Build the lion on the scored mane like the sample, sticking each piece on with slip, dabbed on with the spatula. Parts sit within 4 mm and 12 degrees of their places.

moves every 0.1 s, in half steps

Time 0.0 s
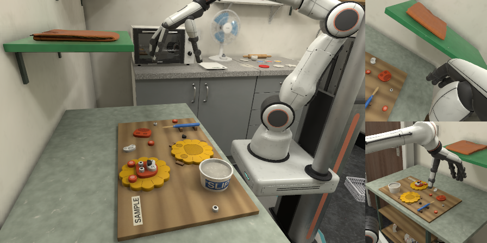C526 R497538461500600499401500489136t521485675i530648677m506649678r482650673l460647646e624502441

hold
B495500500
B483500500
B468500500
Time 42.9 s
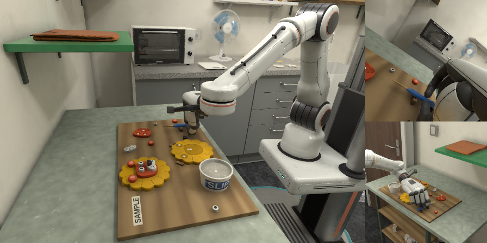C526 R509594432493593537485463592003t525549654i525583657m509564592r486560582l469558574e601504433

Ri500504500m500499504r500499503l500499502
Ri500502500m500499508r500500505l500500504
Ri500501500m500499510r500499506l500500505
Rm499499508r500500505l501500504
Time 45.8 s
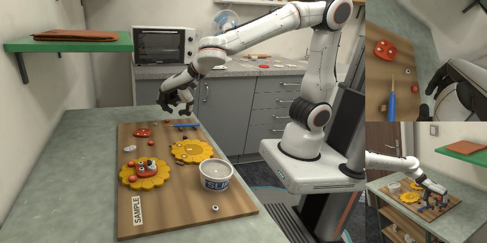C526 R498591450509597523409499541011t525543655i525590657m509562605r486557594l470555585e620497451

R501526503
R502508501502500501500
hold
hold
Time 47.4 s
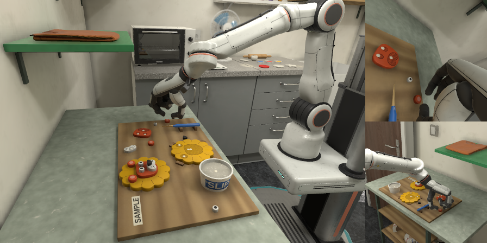C526 R490593450509597523409498541011t525543655i525590657m509562605r486557594l470555585e612498450

R498504495
R496510489
R494514489
R496512489
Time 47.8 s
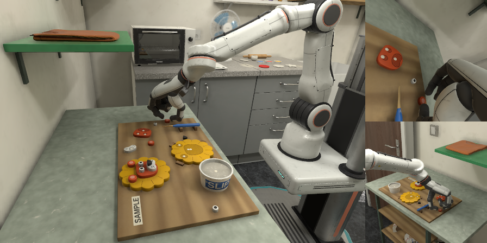C526 R489596448509597524409498541011t525543655i525590657m509562605r486557594l470555585e611499449

R499510493
R501506498
hold
hold
Rt500504500i500497500
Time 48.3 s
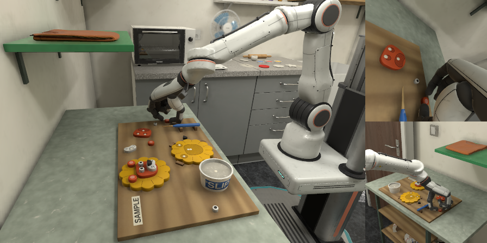C526 R489597447509597524409498541011t525543655i525590657m509562605r486557594l470555585e610499449

Rt500507500i500495500
Ri500495500
Ri501495500
Rt500497500i500499500
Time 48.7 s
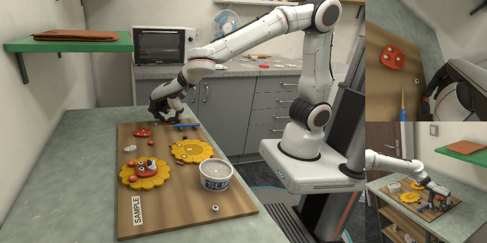C526 R489597447508597524409498541003t525549655i526585657m509562605r486557594l470555585e610499449

Rt500499499i500498498m500500499r500500499l500500499
Rt500502498i500496497m500499495r500500496l501500496
Rt500504498i500495498
Rm500500495r500500496l501501496
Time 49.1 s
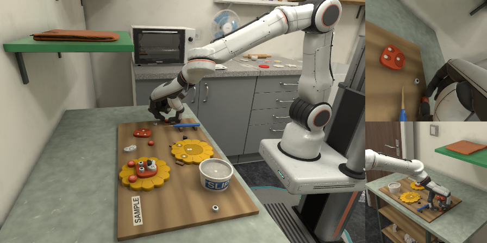C526 R489597447508597524409498541003t524548654i525583656m509561601r486557590l470555581e610499449

Rt500503499i500497499m500500495r500500496l501501496
Rt500502500i500498500r500500496
Rm500501497r500501497l500501498
Rr500502498
hold
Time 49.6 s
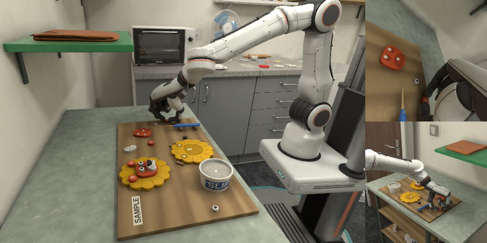C526 R489597447508597524409498541004t524548655i525583657m509562595r486558585l470557577e610499449

hold
R502496501
R502490501
R502474495500498500500
R505460485500494500500
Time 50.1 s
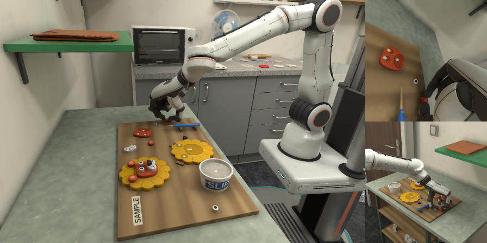C526 R489595447508597524408498540003t524548655i525583657m509562595r486558585l470557577e611499449

R511456461500484500500
R520464437500476500500
R524478418500470500500
R525492410500468500500
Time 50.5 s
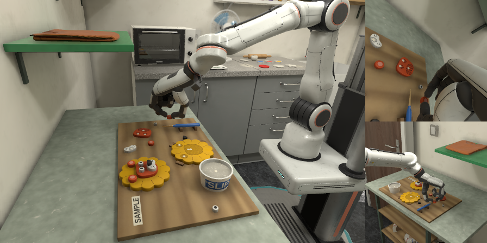C526 R492587434504597525403498524003t524548655i525583657m509562595r486558585l470557577e617497449

R527498407500466500500t501503499i501497499m500500501
R527500407498466499500t501504498i501496498m499500500r499501499
R527500407496466498500m500500498r499501498l500501499
R527500407498466499500t500505498i500495498m500501497r499501497l500501498
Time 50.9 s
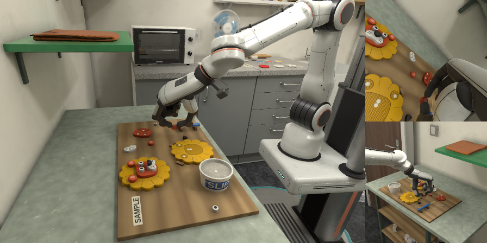C526 R497587413497597526400498499003t525548655i526583657m509562595r486559585l470557577e620497449

R527500407498466499500m500501496r500501497l500501497
R525500410496466498500m500501497r500501497
R524504417496468498500i501495497m500501497r500501497l500501498
R523508425496472498500t501505498r500501498
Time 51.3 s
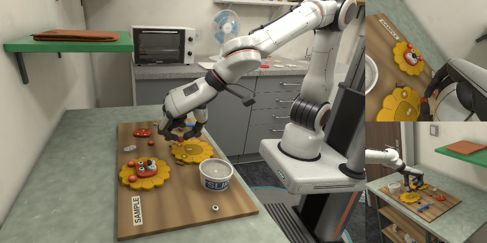C526 R503587393491596525404498473004t524548655i525583657m509564591r486560581l469559573e621497448

R516516446496480498500
R509522471498490499500
R505516489498496499500
Ri501496498
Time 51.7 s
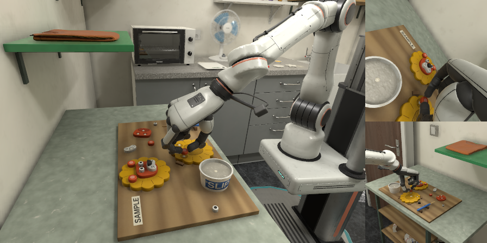C526 R505591384489596524407499464004t525548655i525583657m509564590r486560580l469559573e619497446

Rt500503499i500497499m500499501r500500501l501499501
Rm500499503r500499503l501499502
R501500503m500499505r500499504l501499503
R499506506497500501500l501499503
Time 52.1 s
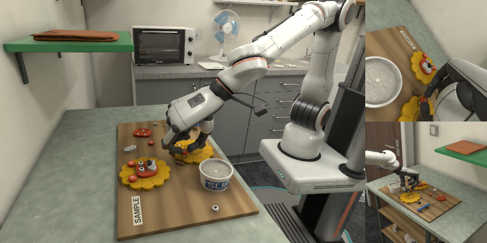C526 R505591384490597523407499464004t524548655i525583657m509563593r486559583l469558575e619497446

R499510508
R501510507m500500502r500499501l501499502
R500508504
R501506503
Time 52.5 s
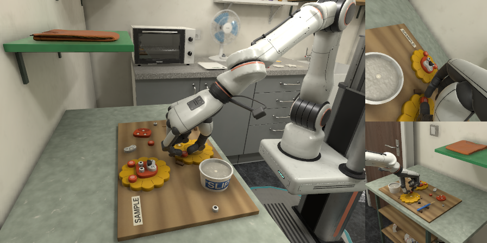C526 R505594385489597522407498464003t524548655i525583657m509563596r486559585l470557577e619497446

R501504503
R502502501
Rt500502499i500498499
Rt500501500i500499500
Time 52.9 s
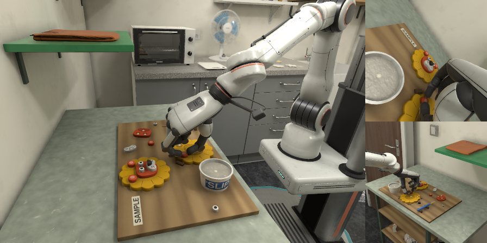C526 R505594385489597522407498464004t524548655i525583657m509563596r486558585l470557578e619497446

Rt500499500i500501500
Rt500498500i500502500
Rt500497500
Rt500497500i499503500
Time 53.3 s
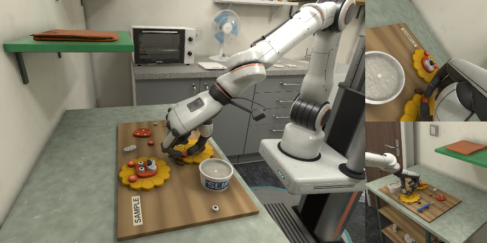C526 R505595385489597522407498464006t524546655i525585657m509563596r486558585l470557578e619497446

R501498503t500496500i499505500m500500503r500499503l500499502
Rt500498500m500498505r500498504
Rm500498505r500499506l500500504
Rm500499505r500500503l500500504
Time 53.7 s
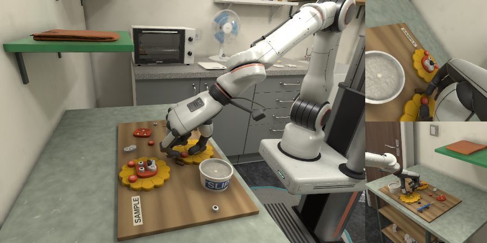C526 R505595385489597522407498464011t524543655i525589657m509561601r486557590l469556580e619497446

Rt500501500r500500503
Rm500501503r500500503l501500502
Rl501500502
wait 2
R501494503
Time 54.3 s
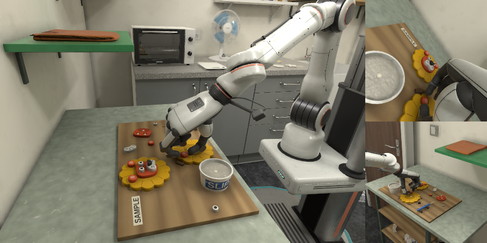C526 R505594385489597522407498464011t524544655i525590657m509561605r486557594l470556585e619497446

R499486502
R493474506500496500500
R485466513500490500500
R469470525500482500500
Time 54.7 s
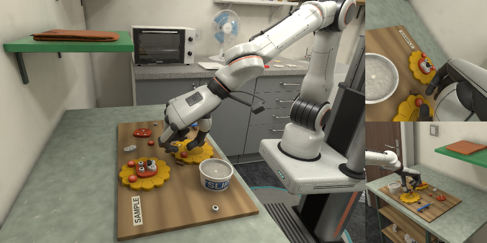C526 R503590386488597522408498461011t524544655i525590657m509561605r486557594l470556585e620497447

R453480536500476500500
R445492543500472500500
R445496543497472501500
R445500545497472501500
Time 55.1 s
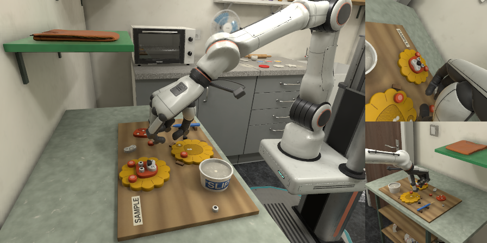C526 R492588394485597519418499443011t524544655i525590657m509561605r486557594l470556585e616498448

R445498545499472502500
R448502542499472502500
R449508541499472502500
R458518534499478502500
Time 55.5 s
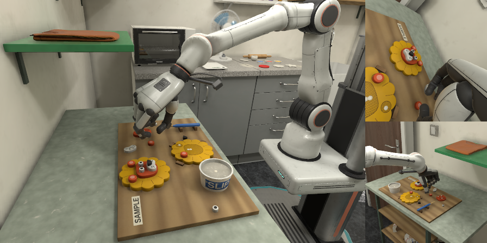C526 R479588403480597515432498426011t524544655i525590657m509561605r486557594l470556585e607500448

R475528522500486500500
R491526511
R500514504501498503500
hold
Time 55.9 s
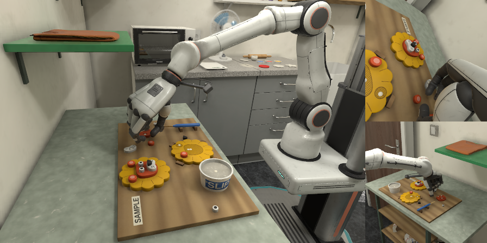C526 R475594406479597514438498422010t524544655i525590657m509561605r486557594l470556585e602501448

hold
hold
R507504494
R511508490499500497500
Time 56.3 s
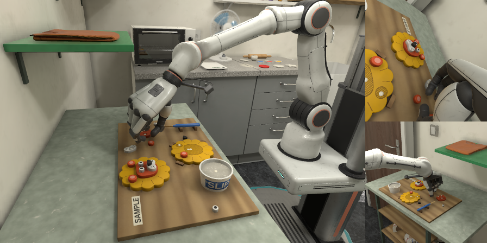C526 R476594405478597514438497422010t524544655i525590657m509561605r486557594l470556585e603501448

R513512491
R512512492500500500500
R509508495
R503504499
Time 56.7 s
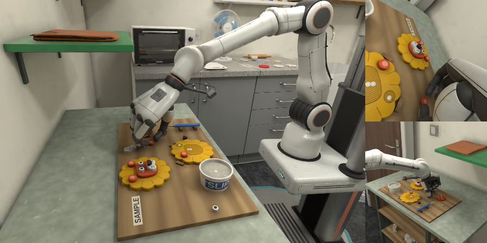C526 R478596403479597514438498422010t524544655i525590657m509561605r486557594l470556585e603501447

R501502503
hold
hold
hold
Rt500505500i501494500
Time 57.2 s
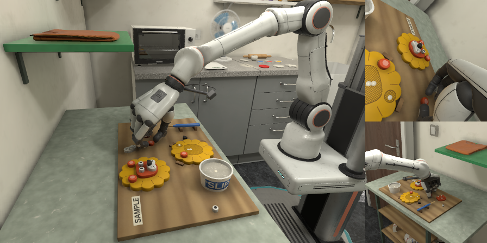C526 R478597403479597514438498422010t524544655i525590657m509561605r486557594l470556585e603501447

hold
Ri501494500
Rt500503500i500494500
Rt500498499i500499499
Rt501501498i501497498m500500499r500500498l500500498
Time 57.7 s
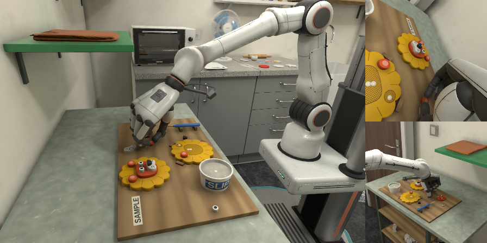C526 R478597403479597514438498422003t524548655i525583658m509561605r486557594l470556585e603501447

Rt501502498m500500495r500500496l500500496
Rt501505498i501495498r500500496l501500496
Rm500500495r500500496l501501496
Rm500500496r500500496l501501496
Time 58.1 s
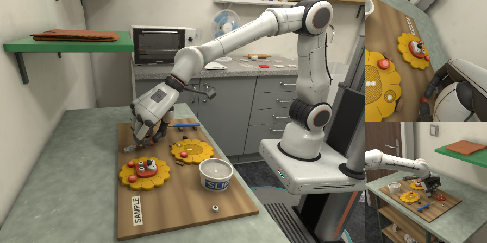C526 R478597403479597514438498422003t525547654i526583657m509562600r486557589l470556580e603501447

Rm500500496r499500496
Rm500500496r499501496l500501497
Rm500500496r500501496l500501497
Rm500500496r500501496l500501497
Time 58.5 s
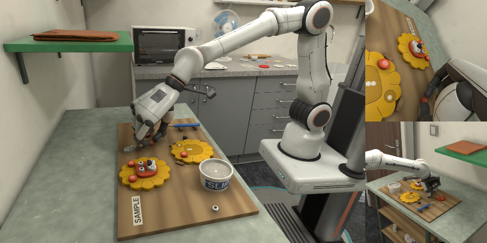C526 R478597403479597514438498422004t525547654i526583657m509562594r486557584l470558576e603501447

Rm500501496r500501496l500501497
R502496501
R502492501m500502498r499502498l500501498
R506482501
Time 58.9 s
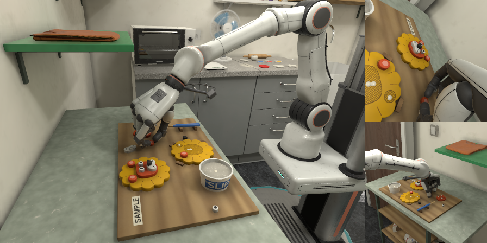C526 R478596403479597514438498422004t525547654i526583657m509563590r486559580l469559573e603501447

R513468499500496500500
R533462495500490500500m500500499r500502499
R560466490500482500500
R576480486500476500500
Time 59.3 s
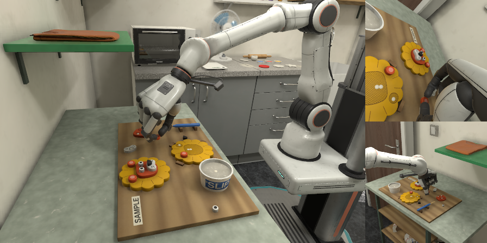C526 R485590402478597512444498417005t525547654i526583657m509564589r486561579l469559572e610499449

R581492486500474500500
R569504487499478497500
R550512492499484497500
R530514496499490497500
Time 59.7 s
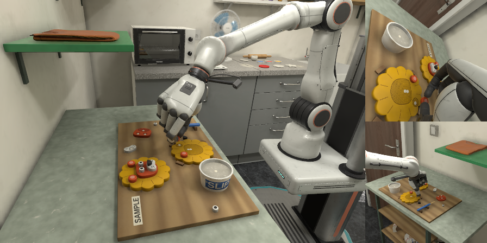C526 R499590399475596509458497409005t525547654i526583657m509564589r486561579l469559572e620497451

hold
R503500499
hold
hold
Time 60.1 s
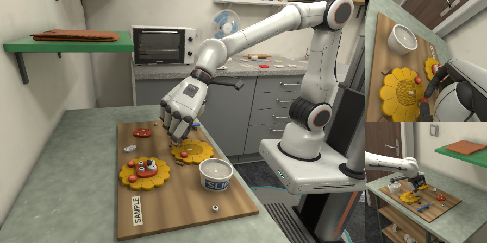C526 R501591398476597508460497409005t525547654i526583657m509564589r486561579l469559572e620497451

R501506503
R502512505501498498500
R502512505
R501508503
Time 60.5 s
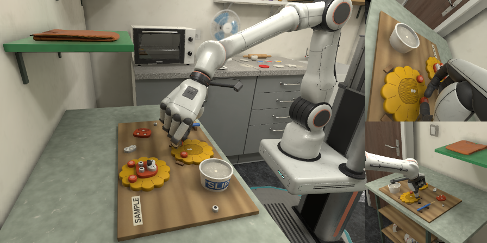C526 R501593399477597508460498408005t525547654i526583657m509564589r486561579l469559572e619497451

R502506501
R502506501
hold
Rt500504499i500496499
Rt500501500i500499500
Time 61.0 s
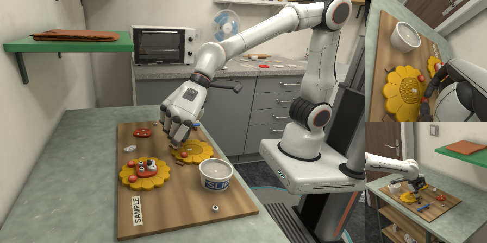C526 R501594398477597508460498408005t525547654i526583657m509564589r486561579l469559572e619497451

Rt500499500i500501500
Rt500498500i500502500
Rt500497500i500503500
Rt500497500i500503500
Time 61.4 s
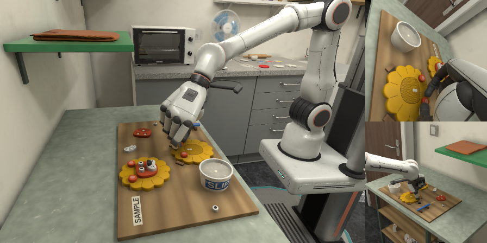C526 R501594398477597508460498408007t524545655i526584657m509564589r486561579l469559572e618497451

Rt500497500i499505500m500499505r500499502l500499502
Rt500499500m500498510r500497509l501497508
Rm499498512r500499507l501498505
Rm499500509r500499504l502497505
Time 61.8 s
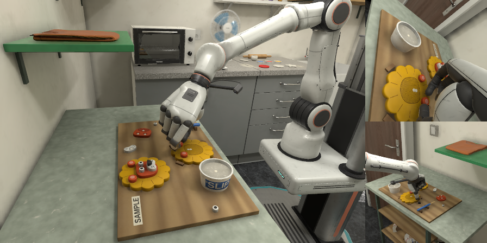C526 R501594399477597508460498408011t524543655i525589657m509561598r486558586l469557578e618497451

Rm500500503r500500503l501498504
Rm500500503l501498504
Rm500500503r500500503
Rr500500503l500500502
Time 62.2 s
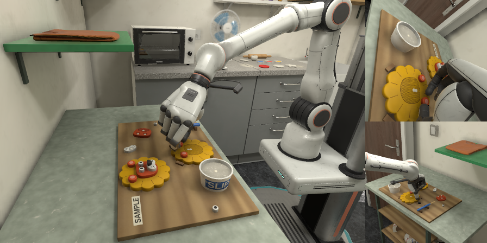C526 R501594398477597508460498408011t524543655i525590657m509561604r486558590l470554582e618497451

Rm500501502r500500503
Rl500501502
R500494500r500499502
R499488502
R495474506501498503500
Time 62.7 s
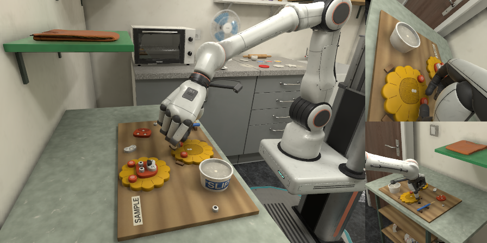C526 R501593398477597508460498408011t524543655i525590657m509562605r486557593l470555584e619497451

R483466512502496505500t500498500i500503500
R463470525503490508500t499492500i499508500
R443482538506486511500t498487504i497513503
R431492546505482513500
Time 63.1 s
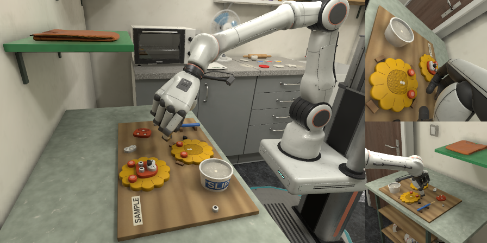C526 R493587403470595509467498406023t523536656i524598658m509562605r486557594l470555584e615498451

R427498550506480516500
R424502551505482518500t500498501i500501501
R426502552505482518500
R432504548503482517500
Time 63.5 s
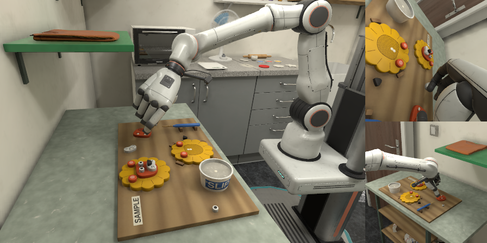C526 R475587414458590507482499402032t523530659i523603660m509562605r486557594l470555584e603501452

R443508540502484514500
R461518528502490510500
R480524515501496507500
R492514507
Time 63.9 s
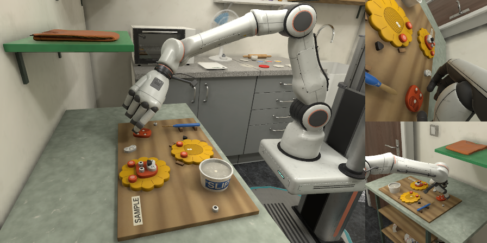C526 R465591420450587504490499400032t523530659i523603660m509562605r486557594l470555584e594504453

R501504503
hold
R503498499
hold
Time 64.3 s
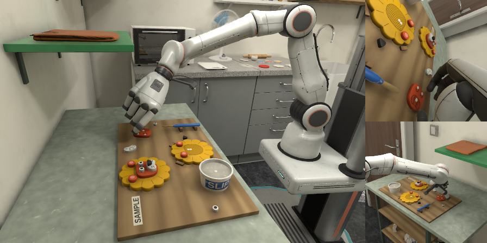C526 R465592421450586504490499400032t523530659i523603660m509562605r486557594l470555584e594504453

hold
R509504500
R515510500
R518512499
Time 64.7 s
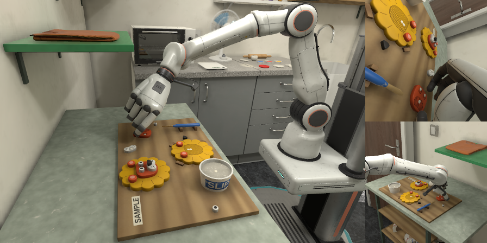C526 R467594421450586504490499400032t523530659i523603660m509562605r486557594l470555584e595503453

R513510499
R509508500
R504504502
R502502501
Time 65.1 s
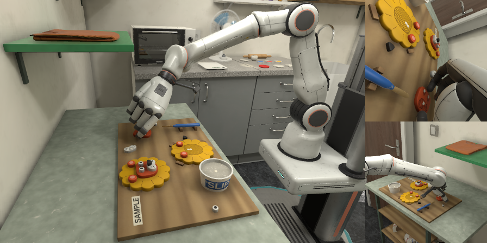C526 R468595420450586504490499400032t523530659i523603660m509562605r486557594l470555584e596503453

hold
Rt501506496i501495496
hold
hold
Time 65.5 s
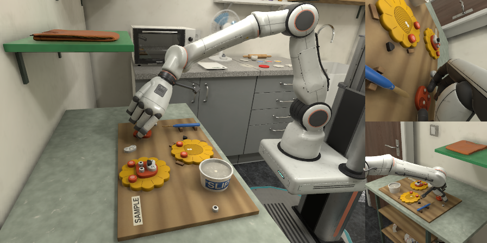C526 R468596420450586504490499400026t524533656i523600657m509562605r486557594l470555584e596503453

Rt499499501i500501501
Rt499503501i500497500m500500497r500500497l501501498
Rt500507500i501493499m500499495r500500496l501501496
Rt501504499i501496499r500500496
